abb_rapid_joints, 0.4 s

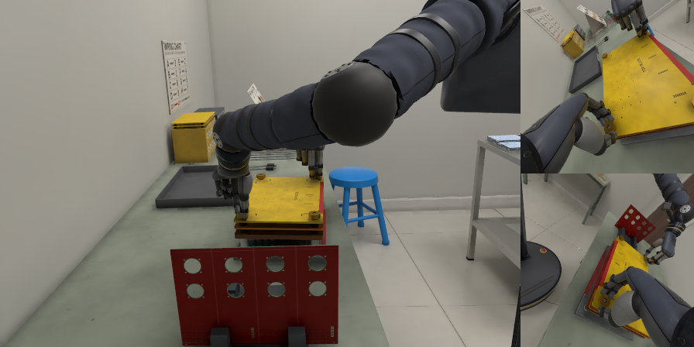R joints 62 32 -84 94 96 -59 -56, 441 -28 109, 0 0 -100, -31 95 0, 17, tips 14 31 124, 24 63 125, 6 62 124, -10 42 56, -22 42 51. L joints 37 67 -57 102 85 -44 -29, 483 287 108, -1 0 -100, -62 79 1, 16, tips 17 -31 123, 24 -62 124, 6 -62 124, -10 -41 57, -22 -42 51. Torso joints 766. Base. Camera 16 994 448, 49 -82 -29, -87 -49 -5
T_ROB_R: MoveAbsJ [62.3,32.1,-84.2,93.7,96.2,-58.9,-56.5], vmax, fine, tool0;
T_ROB_R: g_MoveTo 16.8;
T_ROB_R: Set_thumb [14.3,30.6,124.1];
T_ROB_R: Set_index [23.6,62.8,125.2];
T_ROB_R: Set_middle [5.7,61.9,124.3];
T_ROB_R: Set_ring [-10.0,41.9,56.2];
T_ROB_R: Set_little [-21.8,41.6,51.1];
T_ROB_L: MoveAbsJ [37.4,67.0,-57.3,102.3,85.4,-44.0,-28.5], vmax, fine, tool0;
T_ROB_L: g_MoveTo 15.9;
T_ROB_L: Set_thumb [16.7,-30.7,123.3];
T_ROB_L: Set_index [23.6,-61.6,124.3];
T_ROB_L: Set_middle [5.7,-61.6,123.9];
T_ROB_L: Set_ring [-10.3,-41.2,56.6];
T_ROB_L: Set_little [-21.8,-41.8,51.1];
Set_torso [765.5];
Set_base [0.0,0.0,0.0];

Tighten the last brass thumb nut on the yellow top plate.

T_ROB_R: MoveAbsJ [49.0,36.9,-73.5,108.8,58.9,-53.6,-3.8], vmax, fine, tool0;
T_ROB_R: g_MoveTo 1.8;
T_ROB_R: Set_thumb [17.3,45.1,119.6];
T_ROB_R: Set_index [22.1,55.8,123.0];
T_ROB_R: Set_middle [5.7,58.0,123.4];
T_ROB_R: Set_ring [-10.0,42.8,55.7];
T_ROB_R: Set_little [-21.3,40.9,51.2];
T_ROB_L: MoveAbsJ [44.6,57.2,-56.9,85.5,104.3,-70.0,-76.7], vmax, fine, tool0;
T_ROB_L: g_MoveTo 0.6;
T_ROB_L: Set_thumb [16.0,-52.1,115.3];
T_ROB_L: Set_index [21.7,-52.0,121.2];
T_ROB_L: Set_middle [5.3,-52.9,120.3];
T_ROB_L: Set_ring [-9.7,-42.8,55.9];
T_ROB_L: Set_little [-21.5,-42.0,50.7];
